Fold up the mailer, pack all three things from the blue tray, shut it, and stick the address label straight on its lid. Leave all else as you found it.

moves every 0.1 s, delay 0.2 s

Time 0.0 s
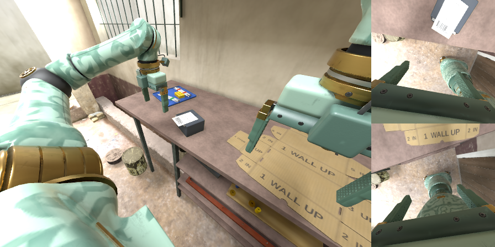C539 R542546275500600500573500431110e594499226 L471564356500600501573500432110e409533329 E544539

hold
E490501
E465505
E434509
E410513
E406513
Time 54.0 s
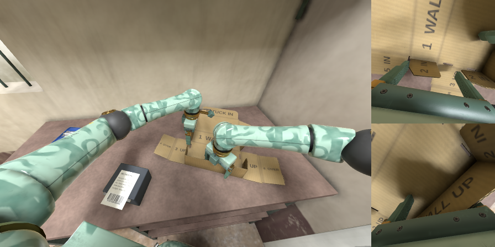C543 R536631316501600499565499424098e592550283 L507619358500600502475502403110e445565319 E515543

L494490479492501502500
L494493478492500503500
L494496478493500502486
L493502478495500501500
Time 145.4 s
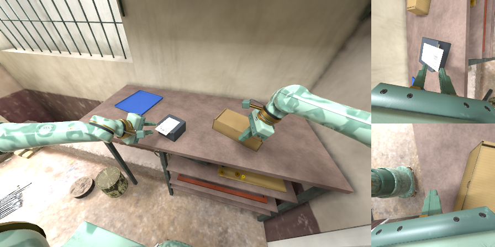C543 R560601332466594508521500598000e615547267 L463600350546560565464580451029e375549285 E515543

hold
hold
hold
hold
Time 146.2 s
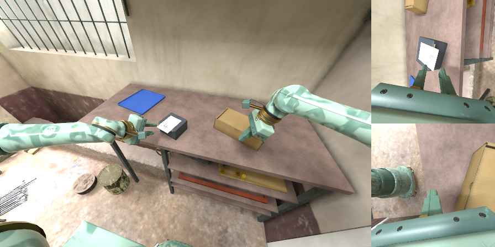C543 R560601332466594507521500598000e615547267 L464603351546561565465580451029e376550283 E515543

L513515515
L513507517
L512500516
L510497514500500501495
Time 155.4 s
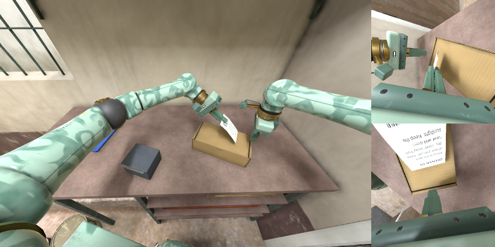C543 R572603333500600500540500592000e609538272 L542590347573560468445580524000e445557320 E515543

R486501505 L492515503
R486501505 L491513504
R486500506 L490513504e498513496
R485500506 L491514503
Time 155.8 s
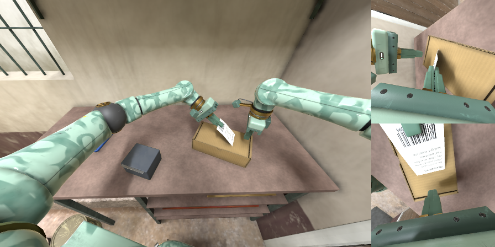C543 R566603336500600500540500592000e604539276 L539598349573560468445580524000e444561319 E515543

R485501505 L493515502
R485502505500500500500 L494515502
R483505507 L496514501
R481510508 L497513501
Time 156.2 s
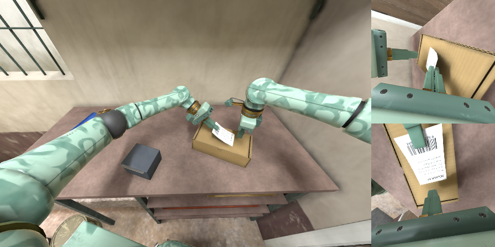C543 R559604339500600500540500592000e598540280 L535604350573560468445580524000e443566318 E515543

R481514507 L498509500
R484516506 L499505500500500500506
R490514504
R496512501 L500500500500500500508
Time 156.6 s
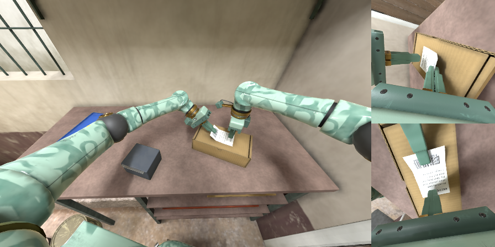C543 R553609342500600500540500592000e592542283 L535609350573560468445580524001e444568317 E515543

R499507500 L500499499
R500503499 L500499499
L497498501
L494497503
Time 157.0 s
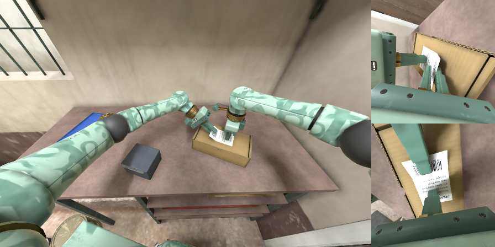C543 R551613343500600500540500592000e589546284 L535609351574560468445580524010e444569317 E515543

L488497505
L481497508500500500506e489503499
R499499500 L474493511
R498495500 L468489514500500500511
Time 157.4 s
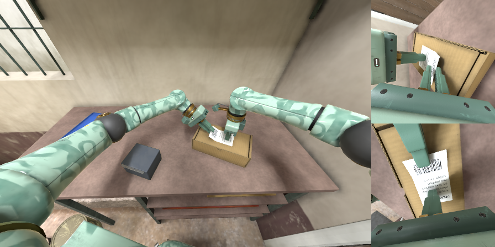C543 R551613343500600500540500592000e590546284 L529608353574560468445580524015e441569317 E515543

R494488502 L464483516
R488484504 L461480517500500500510e485496500
R481488507 L460479517e487496500
R476495510 L462480516500500500504e490495500
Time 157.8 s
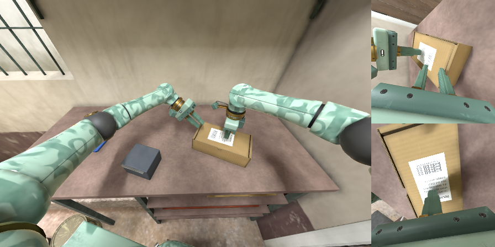C543 R548609344500600500540500592000e587543285 L514601360574560469445580524036e433567317 E515543

R479501508 L471484513e494494501
R486505505 L481490508
R493510502 L491495503
R497511501
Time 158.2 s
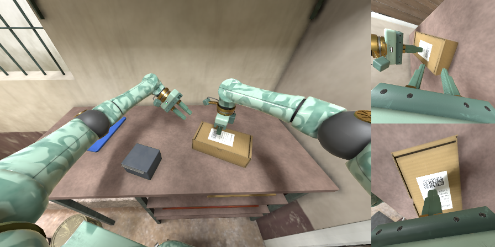C543 R540609347500600500540500592000e580543287 L502595365574560469445580524040e430565317 E516543

R499510500
R499507500 L501499499
hold
hold
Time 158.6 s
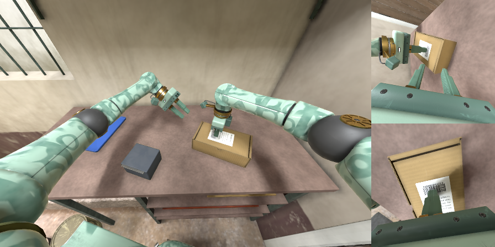C543 R539613348500600500540500592000e576546288 L500594365574560469445580524040e429564317 E515543

hold
R501493499
R503484498500500500510
R510477496500500500507
R518477492500500500503e521482495
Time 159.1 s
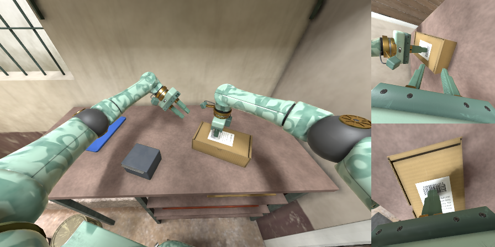C543 R539612348500600500540500592000e576546288 L500594365574560469445580524040e430564317 E515543

R530480487
R539483483499500501508
R544485481
R544486480500500500508
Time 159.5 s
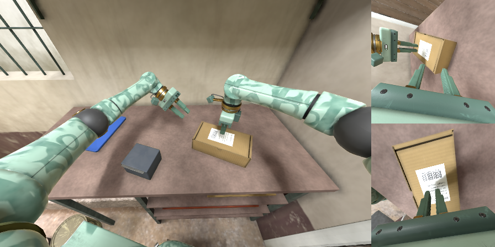C543 R549602344500600500540500592021e591538283 L500594365574560469445580524040e430564317 E515543

R544485480
R544485481499500500508
R544485481
R542486481499500499504
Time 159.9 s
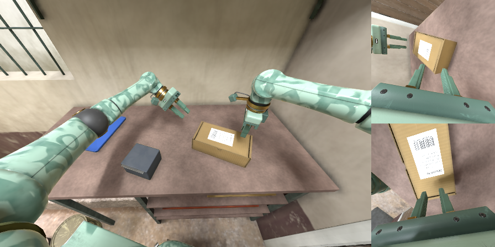C543 R568596335500600501540499592037e608535273 L500594365574560469445580524040e429564317 E515543

R533489485
R523492490
R511496495
hold
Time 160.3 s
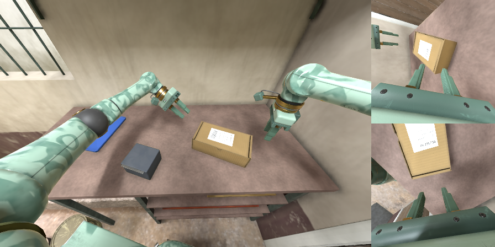C543 R583591329500600500540500592040e616533266 L500594365574560469445580524040e429564317 E515543

hold
hold
hold
hold
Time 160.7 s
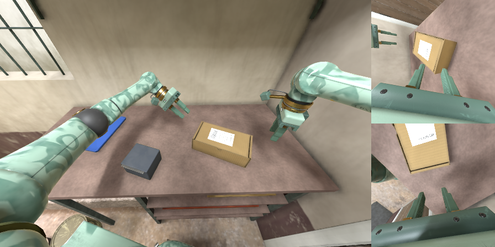C543 R585590327500600500540500592040e617533264 L500594365574560469445580524040e429564317 E515543

hold
hold
hold
hold
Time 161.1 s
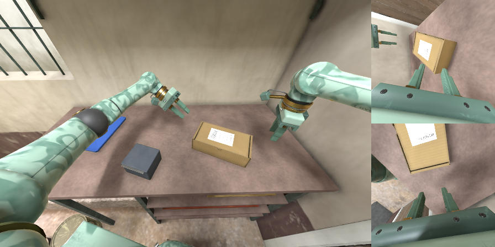C543 R585590328500600500540500592040e617533264 L500594365574560469445580524040e429564317 E515543

hold
hold
hold
hold
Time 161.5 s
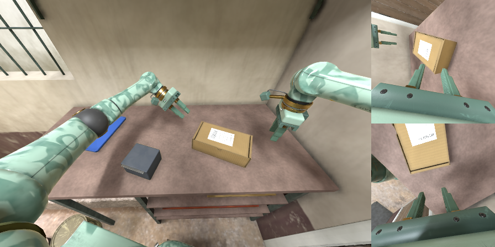C543 R585590328500600500540500592040e617533264 L500594365574560469445580524040e429564317 E515543

done
